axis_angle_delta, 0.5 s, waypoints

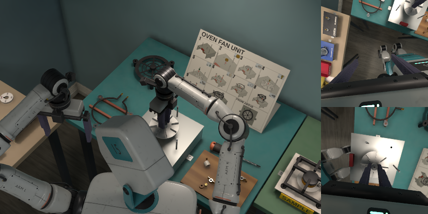R 492 -1 992, -1 0 -100, 90 -43 -1, 25. L 249 277 1184, 0 0 -100, 0 -100 0, 128. Base. Camera -548 -152 2419, 61 10 -79, 17 -99 1

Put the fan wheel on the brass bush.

right position: 0.0 0.0 -0.7; gripper: 0.0
left position: 0.0 0.0 0.0
base: 0.0 0.0 0.0
